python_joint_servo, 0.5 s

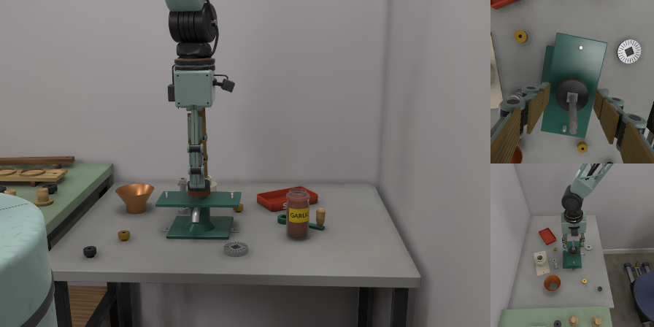R joints 59 51 100 0 30 -106, 444 -684 145, -1 1 -100, -74 67 1, 73. Torso joints 150. Base. Camera -550 45 512, 72 -64 -27, -66 -75 -1
arm.servo_j([1.026, 0.892, 1.740, -0.004, 0.519, -1.855])
arm.gripper.move(0.073)
torso.move(0.150)
base.move(0.000, 0.000, 0.000)

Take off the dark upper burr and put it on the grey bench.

arm.servo_j([1.025, 0.903, 1.750, -0.008, 0.487, -1.851])
